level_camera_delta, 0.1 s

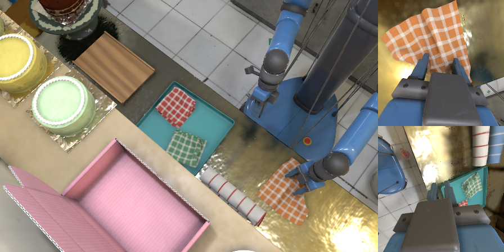R 191 1100 431, -15 90 -41, -63 -41 -66, 20. L 328 1235 189, -40 91 -14, -32 0 95, 60. Base. Camera 2078, -5 94 33, 100 5 0

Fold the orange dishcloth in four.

R504506482 L502486501500500500501 B500500500
